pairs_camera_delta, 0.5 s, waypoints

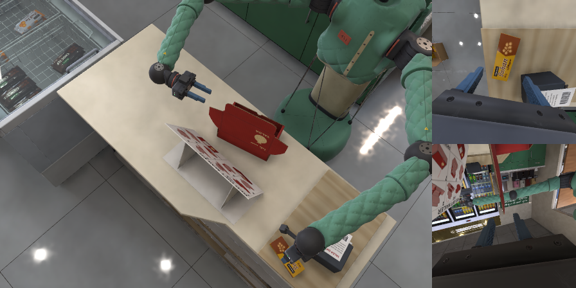R -42 -190 1456, 88 45 -16, 47 -75 47, 40. L 283 394 1346, -5 43 90, 82 -49 28, 86. Base. Camera 1499, 5 -43 -90

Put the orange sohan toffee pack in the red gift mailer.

R: position x=+1 y=+0 z=+0 rotation rx=-0.1 ry=-0.1 rz=+0.1 | L: position x=-4 y=+42 z=+93 rotation rx=+0.0 ry=+0.3 rz=+1.0 grip=-4 | base forward=+0 left=+0 turn_left=+0.0
